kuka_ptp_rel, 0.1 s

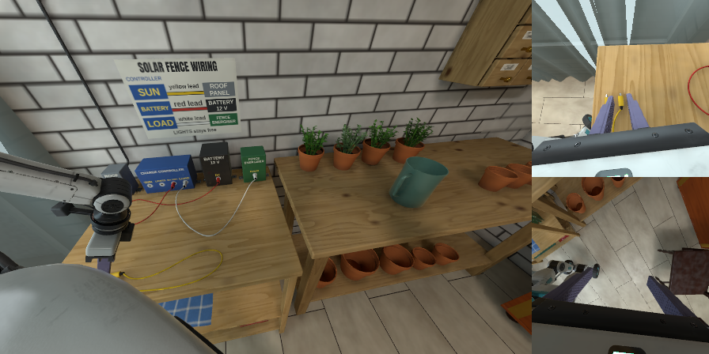R joints 114 -12 81 100 64 99 89, 340 -489 1122, 0 0 -100, 0 -100 0, 128. L joints 16 115 -59 129 76 -70 168, 133 541 863, -34 31 -89, 66 75 0, 29. Torso joints 371. Base. Head 30 38. Camera 145 43 1354, 69 39 -61, 50 -87 0

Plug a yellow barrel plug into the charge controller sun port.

L: PTP_REL {A1 -0.09, A2 -0.18, A3 -0.32, A4 0.03, A5 -0.50, A6 0.48, A7 -0.14}
